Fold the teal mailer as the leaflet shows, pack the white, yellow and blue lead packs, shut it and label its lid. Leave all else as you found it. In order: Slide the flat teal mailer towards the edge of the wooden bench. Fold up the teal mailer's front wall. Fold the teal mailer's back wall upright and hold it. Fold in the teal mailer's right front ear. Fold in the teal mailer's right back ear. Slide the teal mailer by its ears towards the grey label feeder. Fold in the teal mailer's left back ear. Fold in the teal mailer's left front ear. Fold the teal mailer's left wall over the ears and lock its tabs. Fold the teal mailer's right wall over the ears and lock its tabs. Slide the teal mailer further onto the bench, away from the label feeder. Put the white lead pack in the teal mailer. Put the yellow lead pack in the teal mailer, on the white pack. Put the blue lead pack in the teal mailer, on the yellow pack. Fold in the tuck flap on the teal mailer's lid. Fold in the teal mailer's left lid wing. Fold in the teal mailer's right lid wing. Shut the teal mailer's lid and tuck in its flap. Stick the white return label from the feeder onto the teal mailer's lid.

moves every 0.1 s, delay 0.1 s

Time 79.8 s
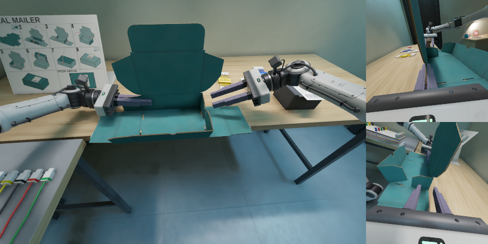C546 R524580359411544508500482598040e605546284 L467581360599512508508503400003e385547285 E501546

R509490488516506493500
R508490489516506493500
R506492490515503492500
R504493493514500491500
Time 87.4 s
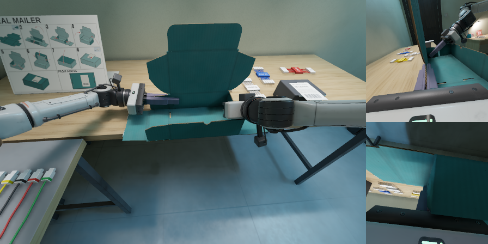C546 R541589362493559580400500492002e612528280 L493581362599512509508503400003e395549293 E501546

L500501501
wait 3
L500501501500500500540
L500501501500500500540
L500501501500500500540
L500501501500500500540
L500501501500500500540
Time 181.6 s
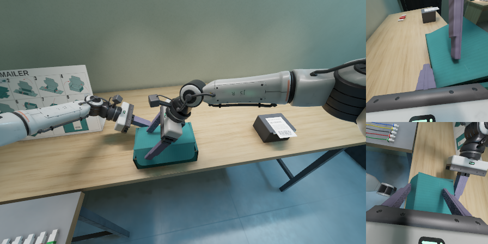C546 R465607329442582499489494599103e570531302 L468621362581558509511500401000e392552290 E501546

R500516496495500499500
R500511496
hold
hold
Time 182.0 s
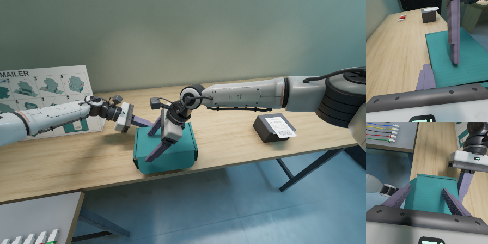C546 R464610329442581496490498599104e569534302 L468621362581558509511500401000e392552290 E501546

hold
R500497495499497499500
R500485493501496499486
R500472493502497500500
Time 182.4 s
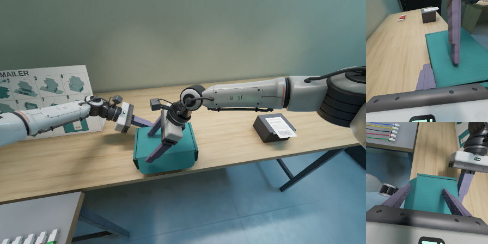C546 R465610328442582496488497599104e570534302 L468621361581558509511500401000e392552290 E501546

R501468491502499500466
R501469494502499500500
R500472498
R499476501
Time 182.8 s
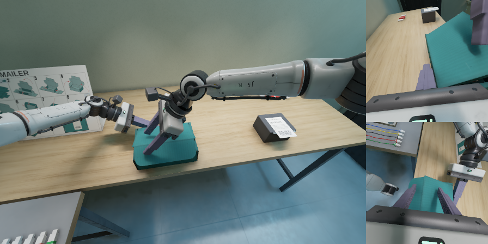C546 R465597325442582498486493599069e572525301 L468621362581558509511500401000e392552290 E501546

R499480502
R500488502
hold
R500500500
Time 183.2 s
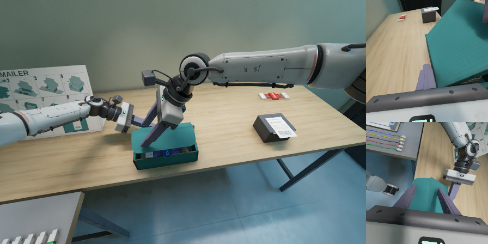C546 R465588326442582497485493599069e573522300 L468621362581558509511500401000e392552290 E501546

hold
R500501500
R500506503
R500510505500499500500
R500511507
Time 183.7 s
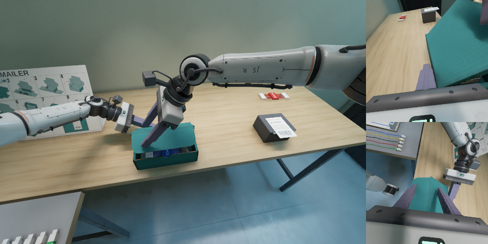C546 R465590326442582497485493599070e573522300 L468621362581558509511500401000e392552290 E501546

R499511509
R499509510
R499507509
R499505509
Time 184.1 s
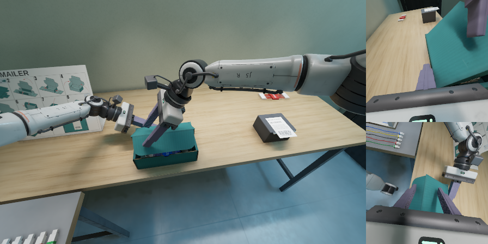C546 R465594330442582496484493599070e571526301 L468621362581558509511500401000e392552290 E501546

R499504508
R499502505
hold
hold
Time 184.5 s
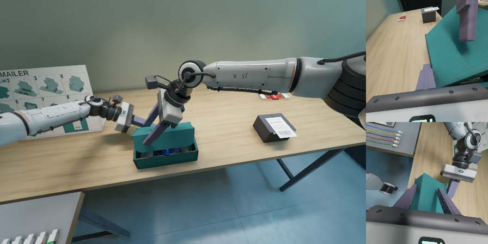C546 R464595332442582496484494599070e569528301 L468621362581558509511500401000e392552290 E501546

R499503502e498497500
R499505503500501500500
R500508501
R500512497
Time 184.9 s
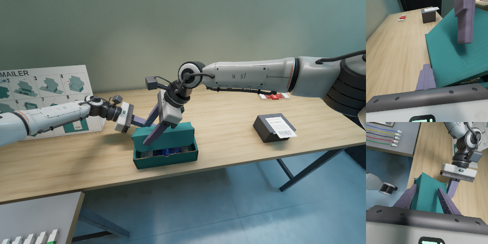C546 R464597333443582496485494599070e569527302 L468621362581558509511500401000e392552290 E501546

R501515496
R500515496
R501515496
R501514496
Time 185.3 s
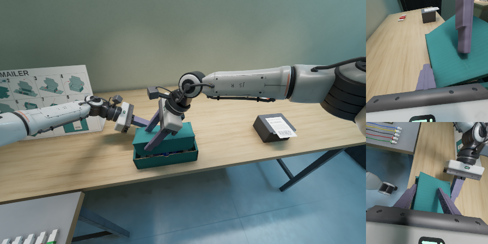C546 R464603331442582496485494599070e569530302 L468621362581558509511500401000e392552290 E501546

R501511497
hold
R500503500
hold
R500503500
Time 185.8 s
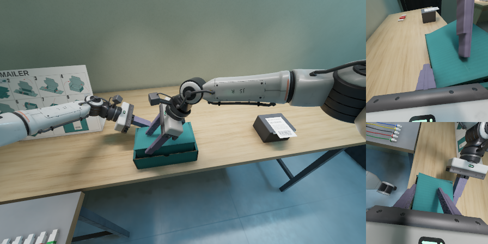C546 R465605330442581497485493599070e570531302 L468621362581558509511500401000e392552290 E501546

R500505498
R500508497
R500509497
R500508497499500499533
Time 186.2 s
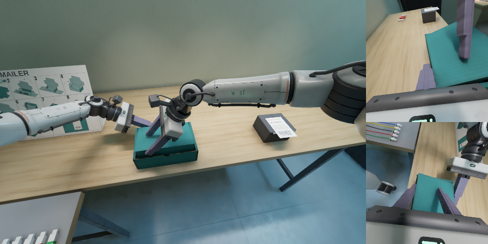C546 R465606329442581498485492599071e570532302 L468621362581558509511500401000e392552290 E501546

R500507498
hold
hold
hold
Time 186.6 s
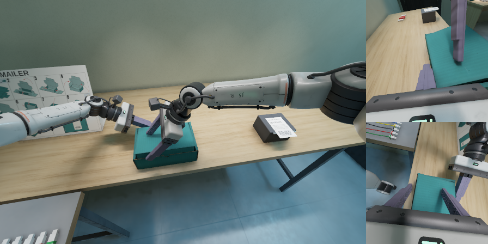C546 R465608329443582498485492599103e570532301 L468621361581557509511500401000e392552290 E501546

hold
R500500499
R500501499499500500500
R500502499498500500500
R500504499497500500500
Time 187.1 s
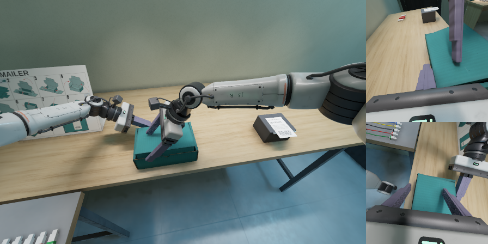C546 R465608329443582497485493599103e569532302 L468621361581558509511500401000e392552290 E501546

R501507499497500500500
R501510498496500499500
R501511498496500499500
R500508498497500499500
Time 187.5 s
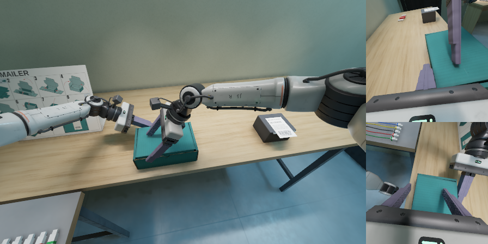C546 R465610328442582494485497599104e569535302 L468621362581558509511500401000e392552290 E501546

hold
R501505498
hold
hold
R507488499499500499460 L485484504499498502500e492483498
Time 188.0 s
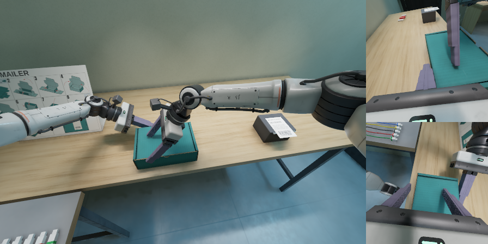C546 R465611329442581493485498599103e569536302 L468621362581558509511500401000e392552290 E501546

R516473499501500498460 L470467507499497506500
R531475502505501498460 L463460501499498512500
R545491502507501498500 L463464493498499516500
R553499503509501498500 L469471493498500514500
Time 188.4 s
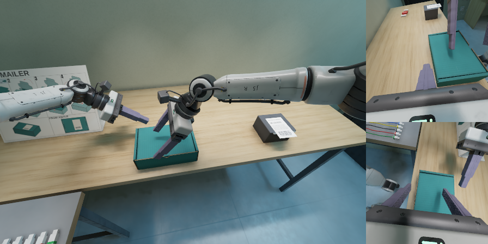C546 R475603329445583498486494599093e576529300 L456608362573567511515500401000e387541288 E501546

R554500503509501497477e544486480 L478479494498500510500
R553499503509501497500e542487477 L489490497498500505500
R553499503509501497500e539490475 L496497499
R553500503509502497500
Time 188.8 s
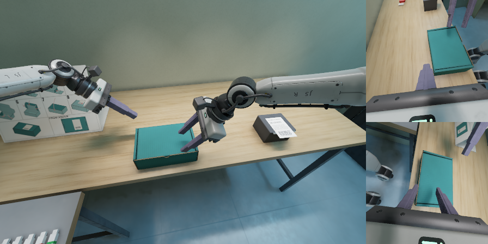C546 R499603330448584511488480597059e596524291 L447600360564576510515500401000e382530285 E501546

R553500503509502497500
R553499503509501497500
R553499503509501497500
R553499503509502497500e531504461
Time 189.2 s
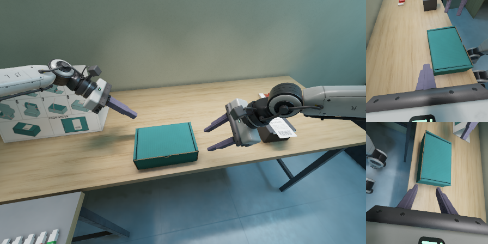C546 R522602331451584525489466593059e613523277 L447600360564576509515500401000e382530285 E501546

R553499503510502497500e529505458
R553498504510501498500e525509457
R553499503509501498500
R553499503509502497500
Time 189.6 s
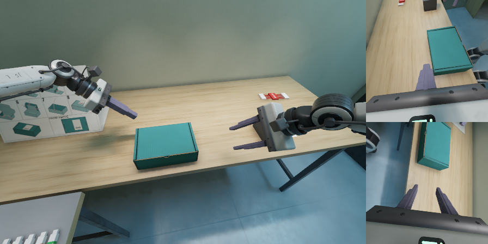C546 R546602332455580538490453588059e626526258 L447601360564576509515500401000e383530285 E501546

R553499503509502497500
R554499503509502497500
R554498503510502497500
R553498503510502497500
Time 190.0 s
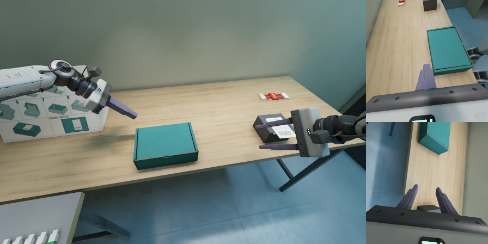C546 R570601333459576551490441580059e633532238 L447601360564576509515500401000e383530285 E501546

R553498503509502497500
R554498504509502497500e499511470
R554498504510501497500e498512473
R553497503510501498500
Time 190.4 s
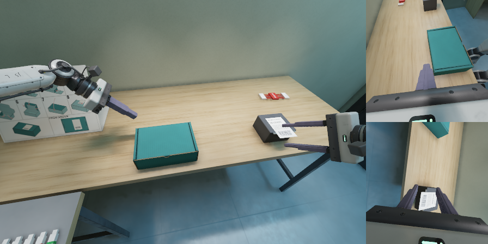C546 R593600334464569563490430571059e634537222 L447600360564576509515500401000e383530285 E501546

R549497502509502498500
R531499501505501498500
hold
R500500501
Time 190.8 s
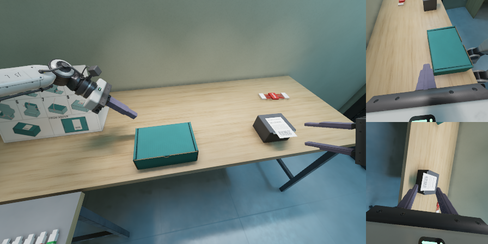C546 R610599335466563570489424564059e633540214 L447600360564576509515500401000e382530285 E501546

hold
hold
hold
L501500500
R499500501 L502499500
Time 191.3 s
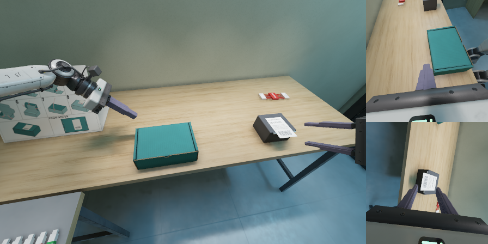C546 R610599335466563570489424564059e633540215 L447600360564576509515500401000e383530285 E501546

hold
hold
hold
R494512514501503500500
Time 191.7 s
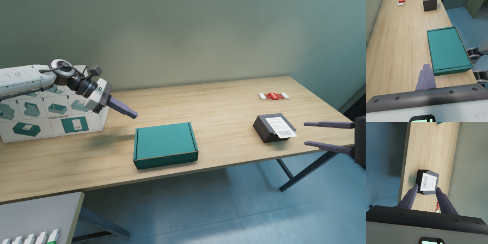C546 R610599335466563570489424564059e633540215 L448600360564576509515500401000e383530285 E501546

R487522526501505500500
R488521524500504499500
R492514516
R495510510
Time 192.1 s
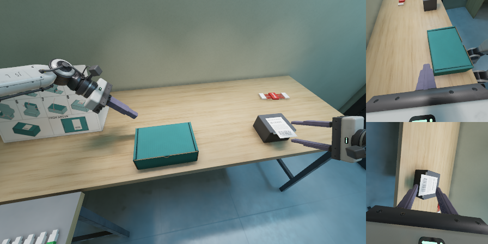C546 R605607344470563572492423564059e634537225 L448600360564576509515500401000e383530284 E501546

R497509509
R498505506
hold
hold
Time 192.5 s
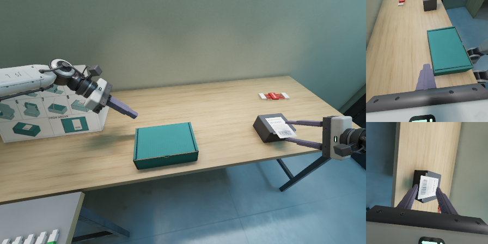C546 R604610347470563572492423564059e634535231 L448600360564576509515500401000e383530285 E501546

R501500500500500500460
R500500500500500500460
R500500500500500500460
hold
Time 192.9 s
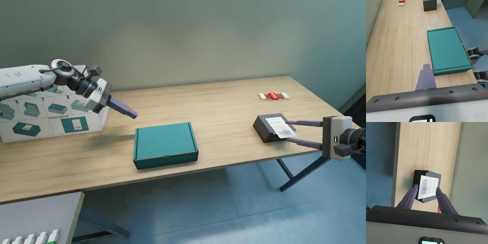C546 R604610347470563572492423564059e633535231 L448600360564576509515500401000e383530285 E501546

R500500500500500500460
R500500500500500500468
R500500500
hold
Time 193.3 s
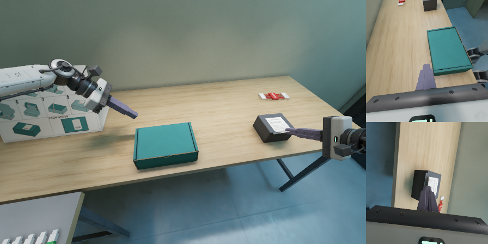C546 R604610347470563572492423564000e634535231 L448600360564576509515500401000e383530285 E501546

hold
hold
R500491498 L503500499500500503500
R501480495 L505500499500500505500
R501473488 L506499499500500505500
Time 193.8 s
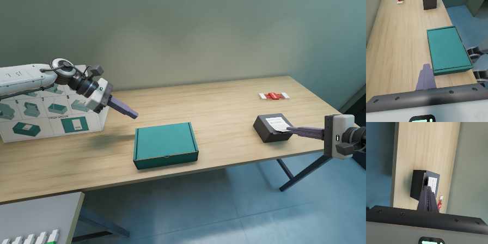C546 R604607347470563572492423564000e634535230 L449600360562578509515500401000e383529285 E501546

R501466485 L506499499499500505500
R499465484 L506499499499500505500
R495467484 L506499498499500505500
R483475488 L506498499499500504500
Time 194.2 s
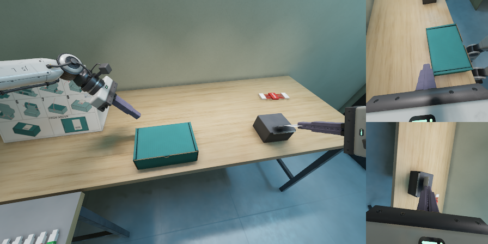C546 R604592340471563572492423564000e633538219 L451600360556583509515500401000e385526287 E501546

R469486493 L505499499499500504500
R458495497 L505500499499500505500
R451499500500499501500 L506499499499500505500
R449501501 L506499499499500505500
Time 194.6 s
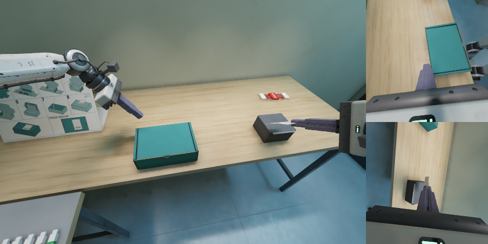C546 R590587338471563572491423564000e633538217 L454599359550586507515500401000e388523288 E501546

R449502500 L506499499500500505500
R449502500 L506499499500500505500
R449501500 L506499499499500505500
R450501501 L506499499499500505500
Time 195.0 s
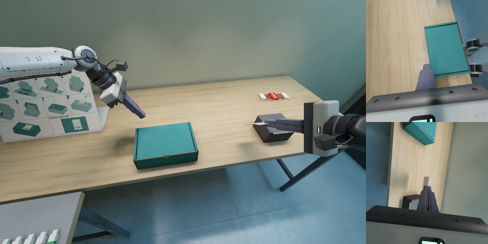C546 R567588338470563572491423564000e634535229 L456599359543590507515500401000e391519290 E501546

R450501501500499500500 L505499499499500505500e511489504
R449501500 L506499498499500504500
R450501501 L506498499499500504500
R450502501e476495553 L505499499499500505500
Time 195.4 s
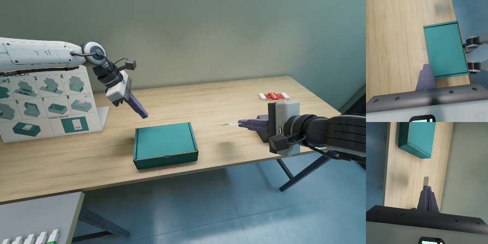C546 R544588338469563571490423564000e630531250 L459598358537593505515500401000e396515292 E501546

R450501500e472494552 L506499499500500505500
R450501500 L506499499500500505500
R449501500500499501500 L506499499499500505500
R449502500 L505499499499500505500
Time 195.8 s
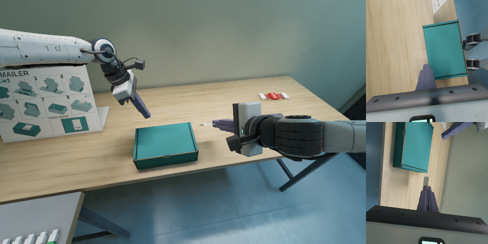C546 R522589339469563571491423564000e617530273 L461598358529595505515500401000e401513294 E501546

R450501501e456502539 L505499499499500505500
R450501500500499500500e451498535 L506498498499500505500
R450501500 L505498499499499505500
R449501500 L506499499500500504500
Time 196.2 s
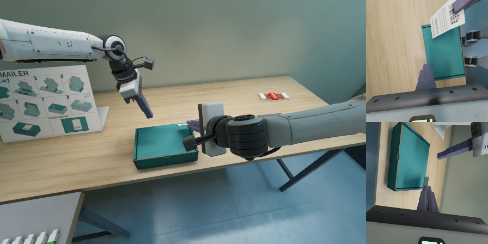C546 R500589339468563571490423564000e597531291 L464597357522597503515500401000e406510296 E501546

R453501500 L506499499500500504500
R471500500 Le505500502
hold
hold
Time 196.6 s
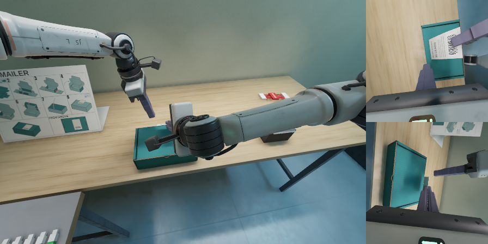C546 R484590339468563571490424564000e579533299 L466597357518598503516500401000e411509297 E501546

R501500500
hold
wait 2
L500501500
hold
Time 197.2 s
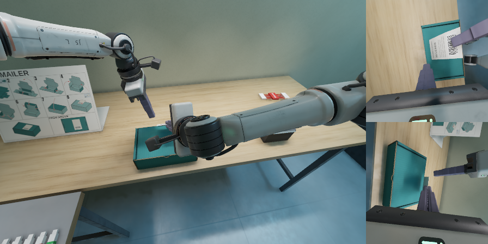C546 R484590339468563571490423564000e579533299 L466597357518598503516500401000e410509297 E501546

hold
hold
R502514499 L514505496499500505500
R504528497 L528509492498500509500
R505530492 L535511492498500511500
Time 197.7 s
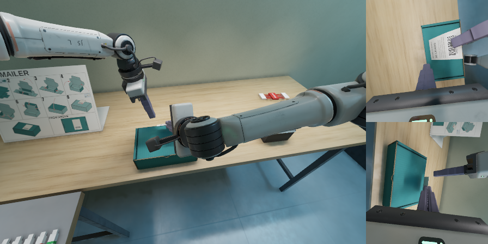C546 R484592339468563571490423564000e580534299 L468598356515599503516500401000e414509298 E501546

R503525488e499513500 L532512492498500510500
R501520488e498510500 L522517492499500506500
R501516492 L512521493500500503500e511514506
R501514494 L505518495e501514505
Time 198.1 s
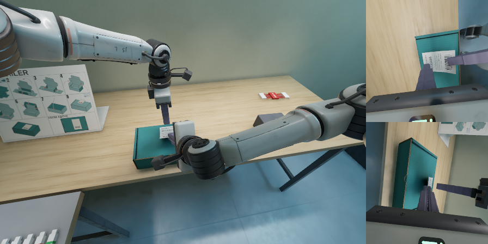C546 R485603335468563571490423563000e579541299 L481604352501600500516500401000e430511302 E501546

R501513495 L502514497
R500507497 L500510499
L500508500500500500500
L500507500
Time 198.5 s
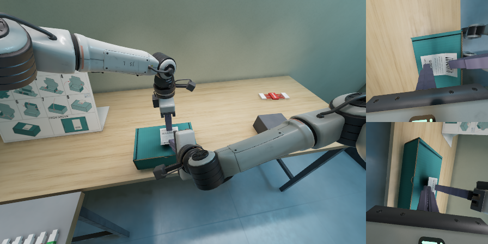C546 R486608333468563571490423563000e578545299 L482611351500600500516500401000e431516303 E501546

R500500500500499500512 L500507500
hold
hold
R500501500499500500500
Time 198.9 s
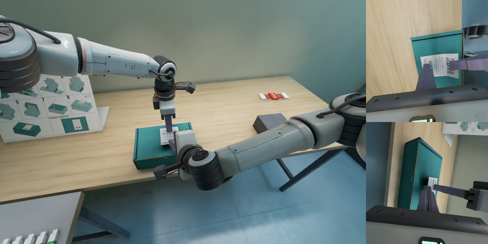C546 R486608333468563571490423563000e578545299 L482612351500600500516500401000e431517304 E501546

hold
hold
hold
hold
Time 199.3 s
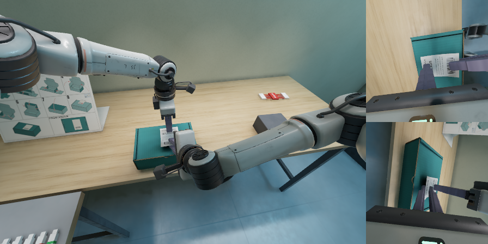C546 R486608333468563571490424564012e578545299 L482612351500600500516500401000e431517304 E501546

hold
R502493489
R507487479500501500500
R518491487500508500500
